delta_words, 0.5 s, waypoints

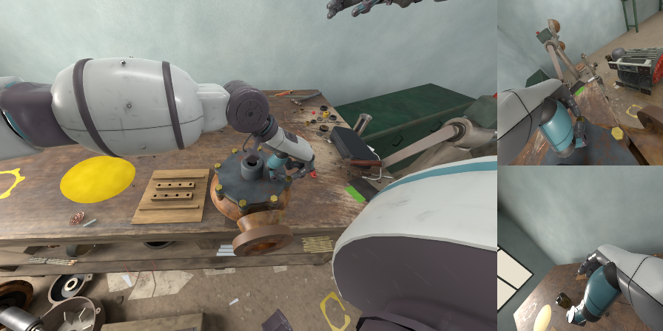R 280 51 662, -87 38 -30, -31 2 95, 84, tips 21 6 153, 30 110 155, 6 110 155. L 113 377 293, 3 100 1, -99 3 -13, 2, tips 25 -41 133, 27 -74 136, 9 -54 88. Base. Head -38 48. Camera 558, 0 74 67, 100 0 0

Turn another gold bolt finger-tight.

R right 1 tipaway 0 close 1t500500500i500500500m500501500 L right 2 down 2 near 2 tipnear 1 cw 30 close 2t501494497i502508496m500500499 B500500500 E501500
